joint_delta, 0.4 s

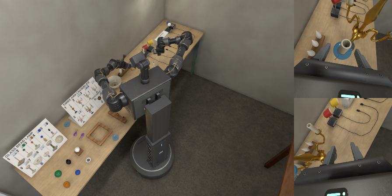R joints 116 63 -126 121 -67 -35 -9, 538 -481 328, 57 -29 -77, -47 -88 -1, 46. L joints 82 -4 -103 61 -27 1 -92, 637 -186 246, 27 -69 -67, -93 -37 1, 76. Torso joints 934. Base. Camera -777 507 1752, 50 -31 -80, -57 -82 -4

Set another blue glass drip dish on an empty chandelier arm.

L543599506669485436558500 B500500500
